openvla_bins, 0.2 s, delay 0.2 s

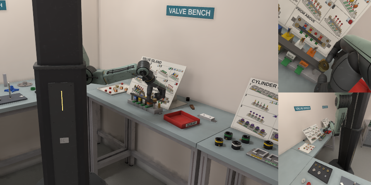R 95 56 1737, -3 95 32, 74 -19 64, 21, tips 23 29 129, 23 85 130, 8 52 89, -13 49 80. Base. Camera 666, 3 -95 -31

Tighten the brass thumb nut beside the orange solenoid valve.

128 128 129 128 104 119 46 128 128 128 128 128 128 128 128 128 128 128 128 128 128 128
